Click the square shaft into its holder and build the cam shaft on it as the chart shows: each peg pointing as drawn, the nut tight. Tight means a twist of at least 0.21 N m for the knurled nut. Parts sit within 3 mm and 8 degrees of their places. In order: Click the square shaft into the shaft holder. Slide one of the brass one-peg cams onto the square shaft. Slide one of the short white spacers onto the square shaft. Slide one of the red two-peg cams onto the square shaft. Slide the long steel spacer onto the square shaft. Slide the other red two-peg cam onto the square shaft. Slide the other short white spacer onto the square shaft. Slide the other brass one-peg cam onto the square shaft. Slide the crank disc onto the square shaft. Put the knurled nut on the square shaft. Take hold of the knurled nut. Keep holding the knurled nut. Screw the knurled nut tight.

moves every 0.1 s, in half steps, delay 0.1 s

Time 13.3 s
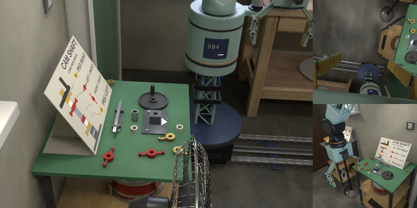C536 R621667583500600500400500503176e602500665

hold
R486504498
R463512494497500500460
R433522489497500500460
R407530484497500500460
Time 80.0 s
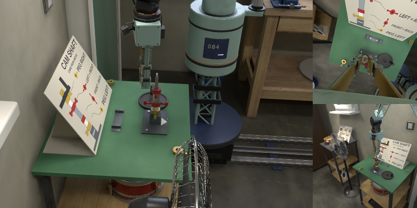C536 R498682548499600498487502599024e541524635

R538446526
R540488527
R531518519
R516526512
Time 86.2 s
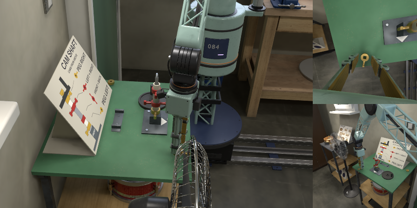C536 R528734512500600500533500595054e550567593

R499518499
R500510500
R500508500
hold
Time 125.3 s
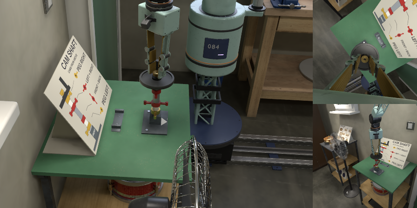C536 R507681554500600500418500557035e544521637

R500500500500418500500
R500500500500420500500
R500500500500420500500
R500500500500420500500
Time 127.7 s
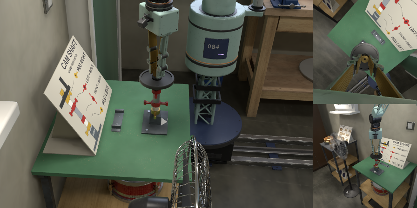C536 R507681554500600500442500581029e544521637

R500500500500464500510
R500500500500430500506
R500500500500420500500
R500500500500420500500
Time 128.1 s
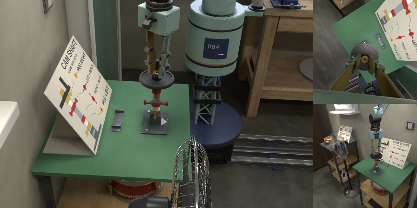C536 R507681554500600500414500551039e544521637

R500500500500420500500
R500500500500420500500
R500500500500420500500
R500500500500420500500
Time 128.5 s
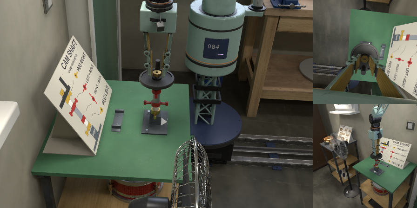C536 R507681554500600500400500492035e544521637

R500500500500420500500
R501500501500420500500
R501500501500420500500
R500500500500450500490
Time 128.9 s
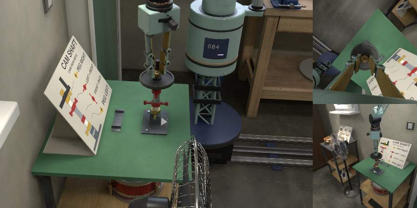C536 R507681555500600500423500436035e544521637

R500500500500516500500
R500500500500564500500
R500500500500580500500
R499500499500582500500
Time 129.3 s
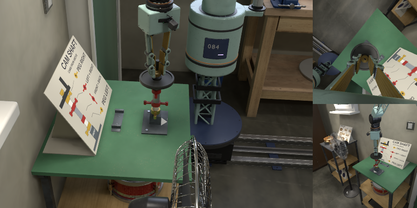C536 R507681554500600500407500463029e544521637

R499500499500582500494
R500500500500580500500
R500500500500580500500
R499500499500580500500
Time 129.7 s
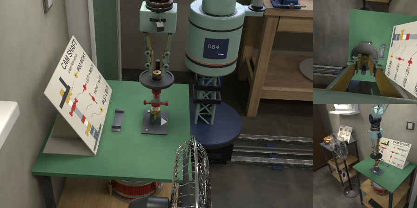C536 R507681554500600500403500524029e544521637

R499500499500580500500
R499500499500580500500
R500500500499576501510
R499500499499526501506
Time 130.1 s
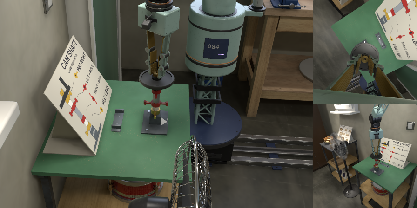C536 R507681555500600500436500577030e544521637

R499500499500460500500
R500500500500426500500
R501500501500418500500
R501498501500418500500
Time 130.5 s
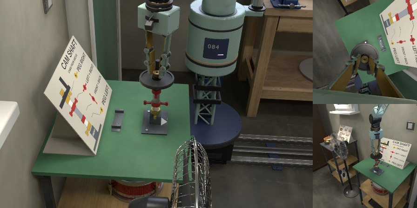C536 R507681555500600500406500533035e544521637

R500500497500420500500
R500500500500420500500
R500500500500420500500
R500500500500420500500
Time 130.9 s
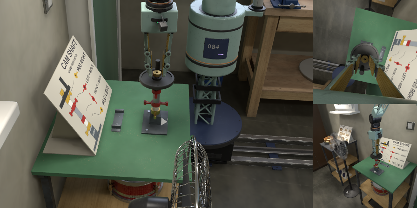C536 R507681554500600500402500480035e544521637

R500500500500420500500
R501500501500420500500
R501500501500440500490
R500500500500502500500
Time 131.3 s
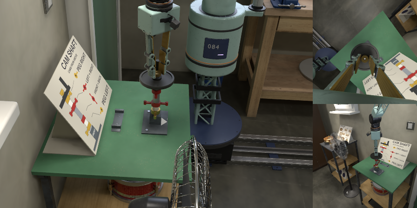C536 R507681554500600500428500431035e544521637

R499500499500558500500
R500500500500580500500
R500500500500582500500
R500500500500580500500
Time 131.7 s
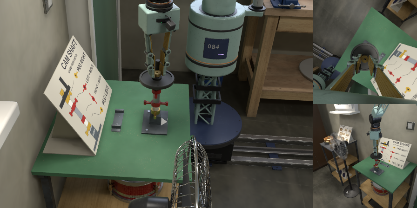C536 R507681554500600500401500483029e544521637

R500500500500580500494
R500500500500580500500
R500500500500580500500
R500500500500580500500
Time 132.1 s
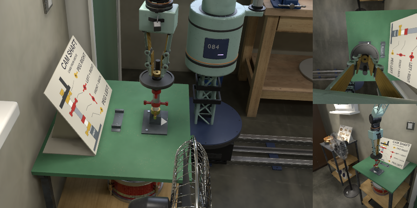C536 R507681554500600500407500536029e544521637

R500500500500580500500
R500500500500580500510
R500500500500538500506
R500500500500472500500
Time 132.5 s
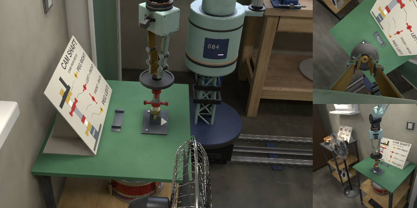C536 R507681554500600500434500576029e544521637

R500500500500430500500
R500500500500418500500
R500500500500418500500
R500500500501420501500
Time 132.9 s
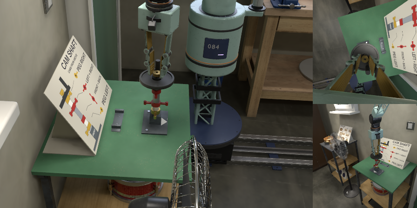C536 R507681554500600500404500528035e544521637

R500500500501420501500
R501500499500420500500
R500500500500420500500
R500500500500420500500
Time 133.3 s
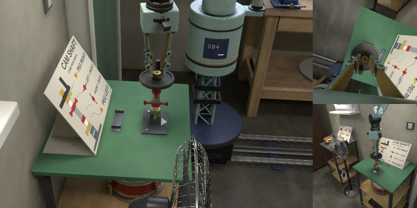C536 R507681554500600500405500468035e545521637

R501500501500420500500
R501500501500432500490
R500500500500488500500
R499500499500548500500
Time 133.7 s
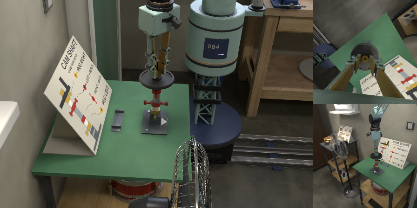C536 R507681554500600500425500433035e545521637

R500500500500578500500
R500500500500582500500
R500500500500580500500
R499500499500580500494
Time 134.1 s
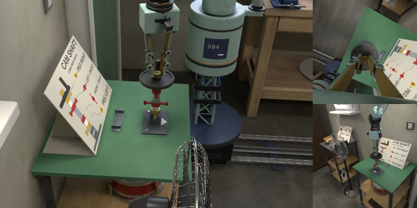C536 R507681554500600500401500487029e545521637

R500500500500580500500
R500500500500580500500
R500500500500580500500
R500500500500580500500
